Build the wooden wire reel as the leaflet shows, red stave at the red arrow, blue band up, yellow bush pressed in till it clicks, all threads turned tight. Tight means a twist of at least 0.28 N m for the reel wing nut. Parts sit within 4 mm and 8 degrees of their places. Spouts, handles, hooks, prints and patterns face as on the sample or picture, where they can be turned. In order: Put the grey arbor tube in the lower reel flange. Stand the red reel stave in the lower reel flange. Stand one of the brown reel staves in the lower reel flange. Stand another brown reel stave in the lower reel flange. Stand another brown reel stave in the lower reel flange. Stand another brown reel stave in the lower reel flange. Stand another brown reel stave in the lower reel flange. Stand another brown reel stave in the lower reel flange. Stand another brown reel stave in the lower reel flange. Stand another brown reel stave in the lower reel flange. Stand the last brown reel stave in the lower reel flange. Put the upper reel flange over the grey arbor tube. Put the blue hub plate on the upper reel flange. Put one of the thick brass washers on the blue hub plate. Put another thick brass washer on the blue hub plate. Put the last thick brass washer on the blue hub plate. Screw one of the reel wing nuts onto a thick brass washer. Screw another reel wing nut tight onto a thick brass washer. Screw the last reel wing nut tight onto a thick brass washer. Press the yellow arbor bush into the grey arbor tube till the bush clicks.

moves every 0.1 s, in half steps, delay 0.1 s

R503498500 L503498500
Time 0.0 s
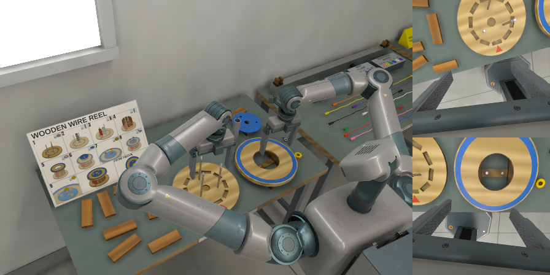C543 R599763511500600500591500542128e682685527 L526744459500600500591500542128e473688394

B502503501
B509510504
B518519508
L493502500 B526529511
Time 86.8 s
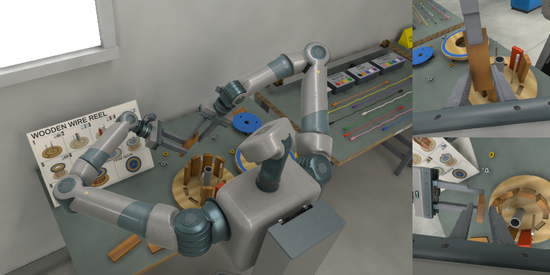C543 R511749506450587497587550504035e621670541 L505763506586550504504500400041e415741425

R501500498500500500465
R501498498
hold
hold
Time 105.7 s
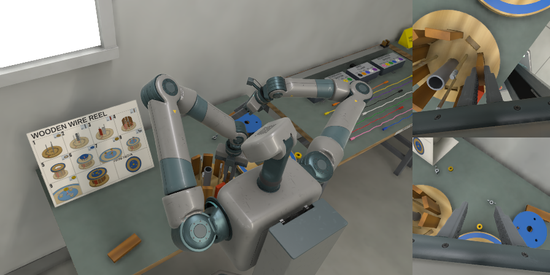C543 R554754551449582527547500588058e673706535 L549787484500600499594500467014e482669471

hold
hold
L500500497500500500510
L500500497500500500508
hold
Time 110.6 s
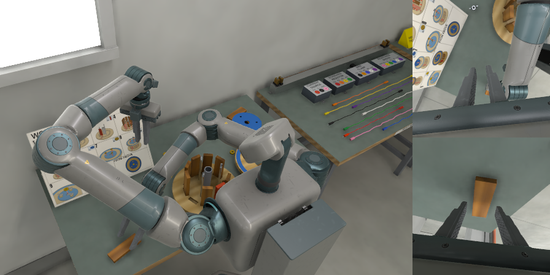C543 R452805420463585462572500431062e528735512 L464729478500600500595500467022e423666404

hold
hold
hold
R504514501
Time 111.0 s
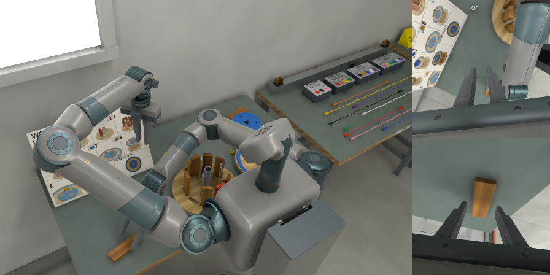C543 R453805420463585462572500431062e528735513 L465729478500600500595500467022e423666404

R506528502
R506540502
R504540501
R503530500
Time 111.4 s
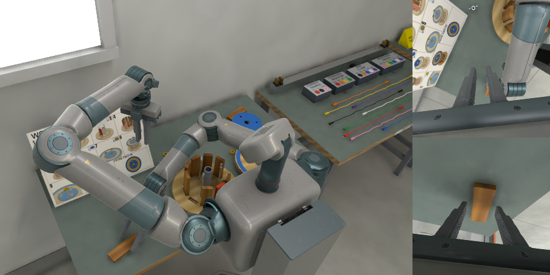C543 R453809421463585462572500431062e529737513 L465729478500600500595500467022e423666404

R503516500500502500500
hold
R503500500500500500467
hold
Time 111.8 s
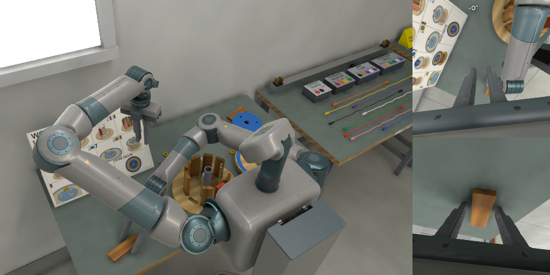C543 R453812421463585462572500430062e529740512 L465729478500600500595500467022e423666404

hold
hold
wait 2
R503486500
R504472501
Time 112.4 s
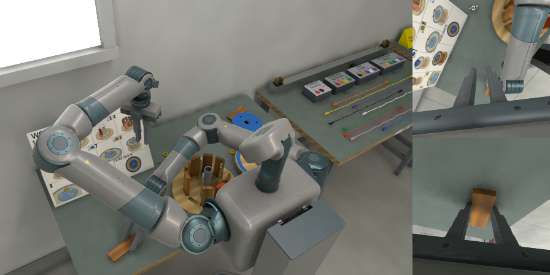C543 R453812421463585462572500431041e529740512 L465729478500600500595500467022e423666404

R514446512508492503500e499448509
R529426528520480507500 L506498499
R552414554539462511500 L514504500498504496500
R573414577555444512500 L526512501494508491500
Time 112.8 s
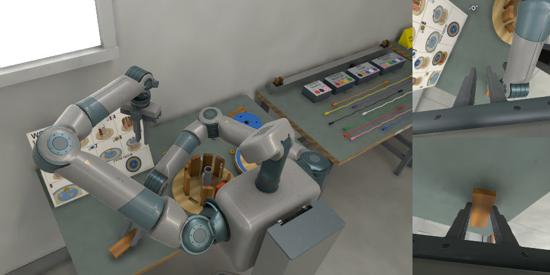C543 R455804423464586465576506435041e529733514 L465729478500600500594500467022e423666404

R588418594565432512500 L547530504486518482500
R593420603571426511500 L568548504480526473500
R597420606571422507500 L593566507475536463500e496556585
R597420608574422503500 L607576508471542455513e498570599
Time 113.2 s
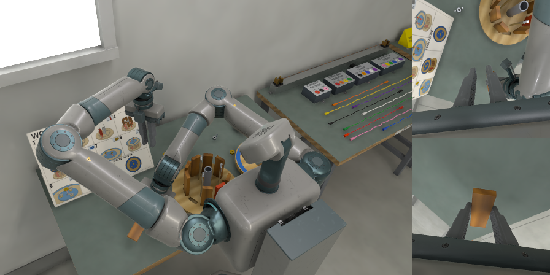C543 R468791438466592484592529472041e534711519 L472734479510599492590488458022e423669410

R597418608573422501500 L610576507472544453500e501578602
R596418607574422496500 L600568505475538455500e503582596
R596416607572422492500 L578550501481530464500e502568570
R593416603571424489500 L556534501489520475500
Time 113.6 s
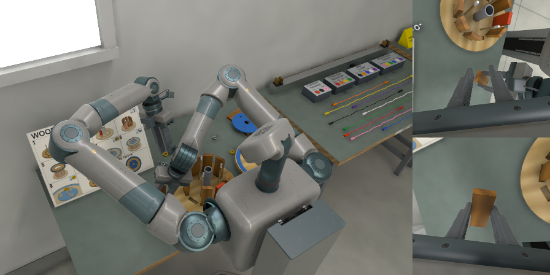C543 R483779456466594507592531525041e542687520 L488746480530591473572460444035e423680425

R585422595565430488500e574386486
R576432583558440487500 L517508500497504493500
R558448563545454488500
R540464543533468492500
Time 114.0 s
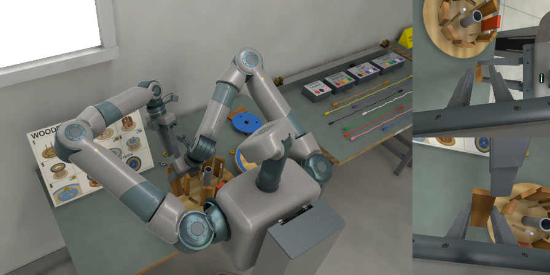C543 R495767471465590527575510565041e554668518 L493750480535588467564452441035e423686431

R521478525
R512490511510492497500
hold
hold
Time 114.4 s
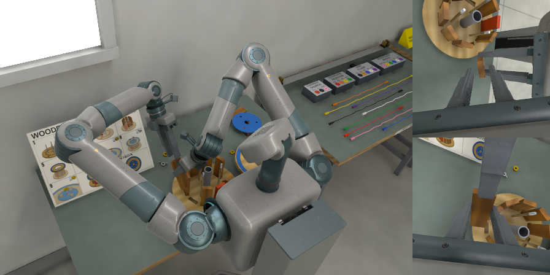C543 R499763475465588533568500573041e559662517 L493750481536587467564451441035e423687432

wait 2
R503498500
L504502498
L507510493501500498500
L511524488
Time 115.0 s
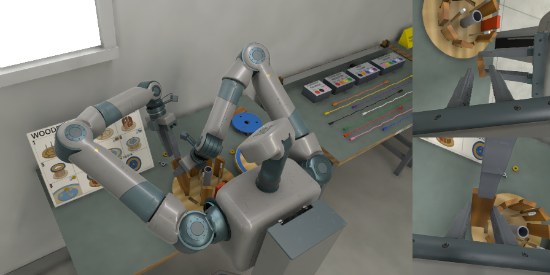C543 R499763475465588533568500573041e558662516 L493750481536587467564451441035e423687432

L517536483
L518540481
L519538484
L516528487
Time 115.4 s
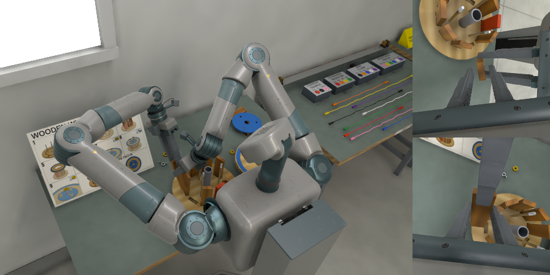C543 R499763475465588533568500573041e559662516 L495755478536587467564451441035e422689431

hold
hold
hold
L503498500500500500466
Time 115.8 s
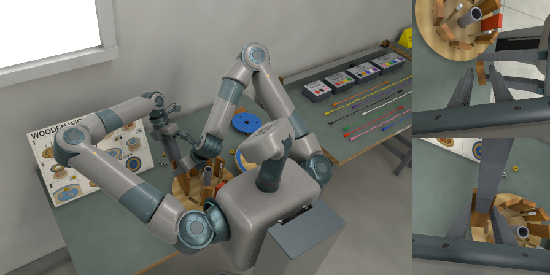C543 R499763475465588533568500573041e559662516 L497758477536587467564451441035e422691432

L503498500
hold
hold
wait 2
R503498500500500500517
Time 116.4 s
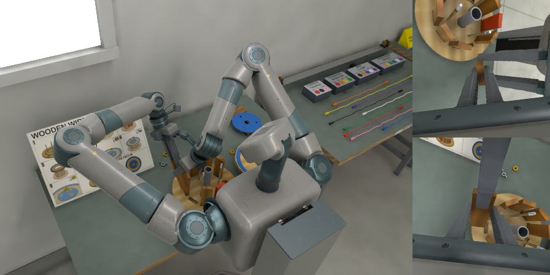C543 R499763475465588533568500573041e559662517 L497758477536587467564451441014e421691431

hold
hold
hold
R505492496
R510480493
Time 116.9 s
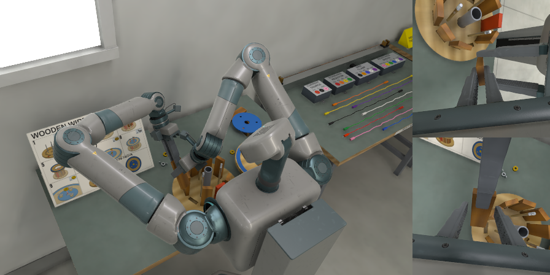C543 R499763475465588533568500573058e559662517 L497758477536587467564451441014e421691431

R522460493
R539438501497500498500
R556426528493500495500
R573428569488500489500e647488570
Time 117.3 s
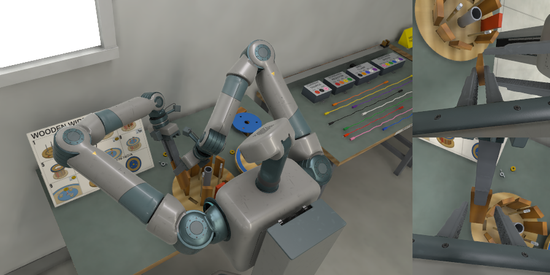C543 R502757475465588532568500573058e562658516 L497758477537587467564451441014e421691432

R587442606484500484500e674514590 L502492501
R592454629481500479500e685538595 L497484508
R595468636479500478500e680558589 L500466514499496504500e512476504
R595478639479500478500e668568575 L510444524500488510500e525454510
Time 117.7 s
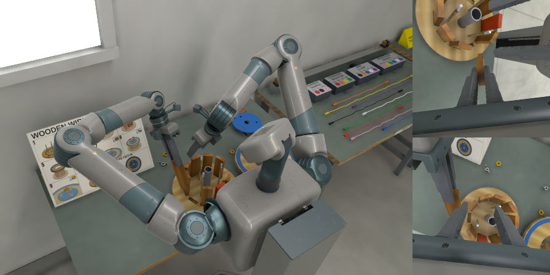C543 R515748491473593524568500574058e587658529 L496757478536587467564451441014e422691431

R596492637481500479500e654574560 L542432535502472518500e545426522
R598502638481500479500e637576549 L583434539504456530500e571402538
R598514638481500479500e620578539 L620442541503442537500e600382549
R598526638481500479500e603576531 L639448543505432541500e627368553
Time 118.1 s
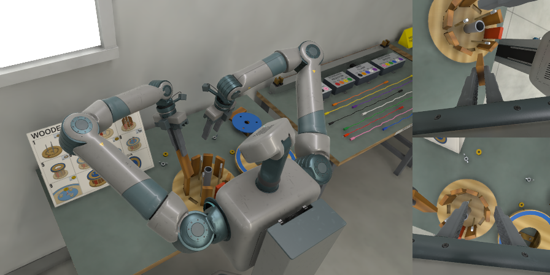C543 R529746514485598513568501574058e614669540 L503748483531591474578459452014e427681434

R591534631482500480500 L646450543508428540500e648362547
R582538620487500481500 L645450542512426538500e667364538
R565534595489500485500 L643452540513426536500e686370529
R547526568494500488500 L643456540516424533500e700382519
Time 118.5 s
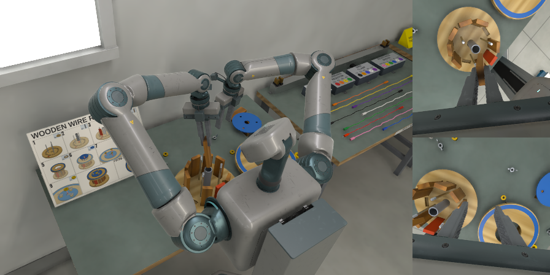C543 R544752535495600502568501574058e630681545 L526740491517598487597481485014e450659442

R528516540496500492500 L631486537515430530500e697408520
R513508519 L608540530514440525500e677446528
L577594520512456518500e637486541
L541632512e591518555
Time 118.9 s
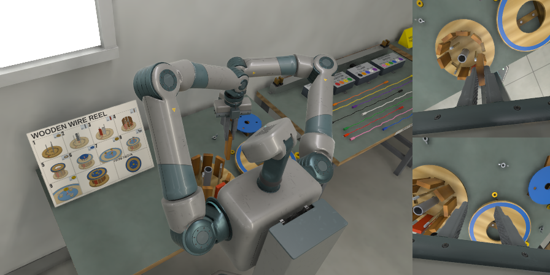C543 R549755542499600499568501574058e634685546 L547740497502600498598498521014e482642446

L517652504e558540563
L501660498
L498654496e519572577
L499638494e508576575
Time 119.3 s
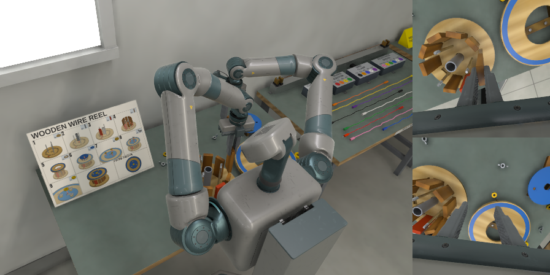C543 R548755543500600499568501574058e633685546 L550764499500600500596500529014e494646455

L502610494e497574566
L499580494e494560550
R500498497 L501548496e491544533
L498524496
